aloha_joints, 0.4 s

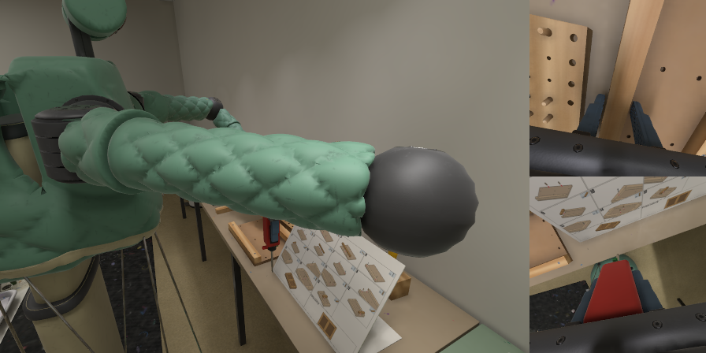R joints 89 47 -110 139 74 -77 92, 480 -126 1049, -1 0 -100, 2 -100 0, 42. L joints 84 52 -122 113 69 -58 -13, 617 277 853, 0 0 -100, -99 -15 0, 38. Torso joints 851. Base. Camera 250 -824 1515, 27 89 -36, 95 -31 -3
[1.461, 0.913, -2.134, 1.978, 1.205, -1.009, -0.225, 0.34, 1.558, 0.816, -1.917, 2.419, 1.290, -1.345, 1.614, 0.38, 0.851, 0.000, 0.000, 0.000]

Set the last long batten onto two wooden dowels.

[1.482, 0.867, -2.123, 1.991, 1.225, -1.035, -0.180, 0.34, 1.560, 0.816, -1.916, 2.419, 1.293, -1.346, 1.613, 0.29, 0.850, 0.000, 0.000, 0.000]
